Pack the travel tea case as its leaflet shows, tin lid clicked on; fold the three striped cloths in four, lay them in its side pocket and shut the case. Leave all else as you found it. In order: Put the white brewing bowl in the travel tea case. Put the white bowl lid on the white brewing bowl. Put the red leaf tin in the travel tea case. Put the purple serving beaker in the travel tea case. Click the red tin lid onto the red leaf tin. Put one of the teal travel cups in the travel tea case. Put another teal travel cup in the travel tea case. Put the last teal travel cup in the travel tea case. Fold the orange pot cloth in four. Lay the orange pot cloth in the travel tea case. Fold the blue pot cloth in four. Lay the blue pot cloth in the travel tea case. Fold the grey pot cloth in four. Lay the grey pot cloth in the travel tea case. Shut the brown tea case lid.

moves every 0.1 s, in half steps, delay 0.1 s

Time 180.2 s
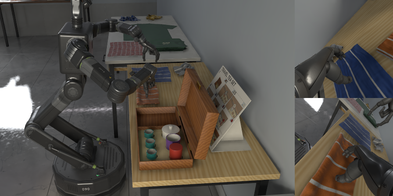C527 R495717692500600501495499600070t515503624i524589625m506588625r490540566l479539559e460671601 L503687764500600501401500511068t515495625i524412626m506412625r490460566l479461560e430642830

hold
Rt500506500i500495500m500495501
Rm500495500
Ri500495500
Rt500506500i500495500m500495500
Ri500495500m500495500
Rt500506500i500495500
Rt500506500i500495500m500495500
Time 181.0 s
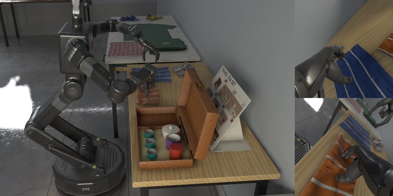C527 R495717692500600501495499600061t515507624i524582625m506583625r490540566l479539559e460671601 L503687764500600501401500511068t515495625i524412626m506412625r490460566l479461560e430642830

Ri500495500m500495500
Rt500506500i500495500
R498506496t501506500i500495500m500495500
Rt501506500i500495500m500496500
R498508496t501506500i500495500m500496500
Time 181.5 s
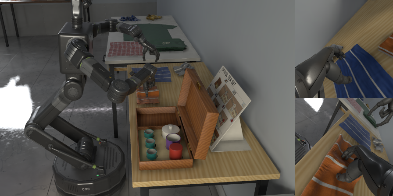C527 R495717692500600501495499600051t515510624i524577625m506577625r490540566l479539559e460671601 L503687764500600501401500511068t515495625i524412626m506412625r490460566l479461560e430642830

Rt500506500i500495500m500496500
Ri500495500m500496500
Rt500506500i500495500m500496500
Ri500495500m500496500
Rt500505500i500494500m500496500
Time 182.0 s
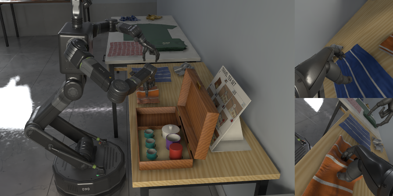C527 R495717692500600501495499600042t515514624i524572626m506571625r490540566l479539559e460671601 L503687764500600501401500511068t515495625i524412626m506412625r490460566l479461560e430642830

Rt500505500i500494500m500496500
Rt500505500i500494499m500496500
R498508496t501505500i499494499m500496500
Rt501506500i499494500m500496500
Rm500496500
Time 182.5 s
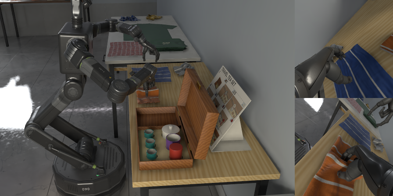C527 R495717692500600501495499600032t515518624i524565625m506565625r490540566l479539559e460671601 L503687764500600501401500511068t515495625i524412626m506412625r490460566l479461560e430642830

Rt500506500i500496500m500496500
R498508498t500506500i500494500m500496500
Rt500506500m500496500
Rt500506500i500494500m500496500
Rt500506500i500494500m500496500
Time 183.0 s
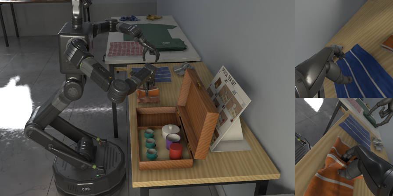C527 R495716692500600501495499600020t515524625i524559626m506559625r490540566l479539559e460671601 L503687764500600501401500511068t515495625i524412626m506412625r490460566l479461560e430642830

Rt500506500i500494500m500496501
Rt500507500i500493500m500496501
Rt500507500i500493499m500495500
Rt500507499i500492498m500494499
Rt501507499m500494499
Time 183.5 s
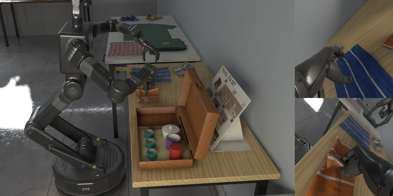C527 R495716692500600501495499600006t514530625i524550625m506552625r490540566l479539559e460671601 L503687764500600501401500511068t515495625i524412626m506412625r490460566l479461560e430642830

R498508498t501502500m500495500
Rt501511497i498496498m500497498
Rt503527490i495489495m499490493r500500498l500501498
Rt505541481i493483492m498483489r500500497l501500497
Rt506543478i493481490m497482488l501501497
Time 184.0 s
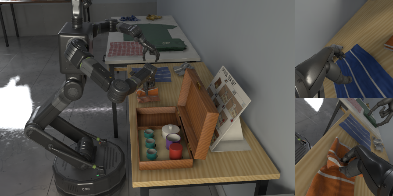C527 R495717692500600501495499600000t514533624i522547625m508548624r490540564l479539558e460671601 L503687764500600501401500511068t515495625i524412626m506412625r490460566l479461560e430642830

Ri494480489m496482489r500500497l501501498
Rr500500497l500500498
Rm497481488l500500498
R498508498t507543478r500500497l500500498
Rl500501498
Rr500501497l500501498
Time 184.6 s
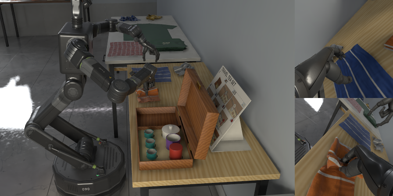C527 R495717692500600501495499600000t514533624i524547625m507549625r491540560l479540554e460671601 L503687764500600501401500511068t515495625i524412626m506412625r490460566l479461560e430642830

Rl500501498
hold
Rt506543477r499501499l500501499
hold
Rr499501499
Rr500501499
hold
Rr500501499
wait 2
R498494498
R498488498
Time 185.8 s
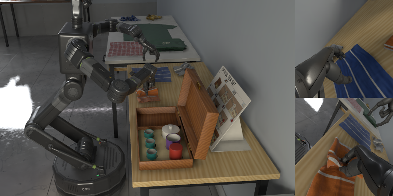C527 R495717692500600501495499600000t514533624i524547625m507549625r490543556l478542551e460671601 L503687764500600501401500511068t515495625i524412626m506412625r490460566l479461560e430642830

R498474498m497480487
R498462498
R498452500
R498452500
R498452500
